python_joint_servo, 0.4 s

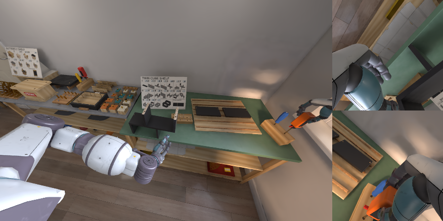R joints 57 67 -36 59 90 -60 -34, 716 -747 251, 1 -1 -100, 97 24 1, 35, tips 21 29 153, 30 85 154, 6 85 155. L joints 68 48 -112 134 -15 -71 -86, 483 69 132, 94 -35 -1, 1 0 100, 51, tips 21 -22 153, 30 -93 155, 6 -93 155. Torso joints 552. Base. Camera 131 13 755, 70 12 -71, 17 -99 0
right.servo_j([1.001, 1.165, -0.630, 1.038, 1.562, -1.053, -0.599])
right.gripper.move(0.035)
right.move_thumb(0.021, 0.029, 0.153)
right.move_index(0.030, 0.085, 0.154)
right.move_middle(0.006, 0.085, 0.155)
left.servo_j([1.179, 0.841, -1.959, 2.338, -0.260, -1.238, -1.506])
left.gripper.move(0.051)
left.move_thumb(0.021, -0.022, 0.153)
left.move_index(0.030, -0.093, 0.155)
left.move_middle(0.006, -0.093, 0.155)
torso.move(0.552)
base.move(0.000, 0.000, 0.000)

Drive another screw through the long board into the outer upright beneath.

right.servo_j([1.077, 1.193, -0.659, 1.063, 1.563, -1.107, -0.565])
right.gripper.move(0.021)
right.move_thumb(0.026, 0.070, 0.139)
right.move_index(0.029, 0.059, 0.146)
right.move_middle(0.007, 0.069, 0.149)
left.servo_j([1.182, 0.843, -1.958, 2.341, -0.260, -1.239, -1.508])
left.gripper.move(0.050)
left.move_thumb(0.021, -0.023, 0.153)
left.move_index(0.030, -0.094, 0.155)
torso.move(0.551)
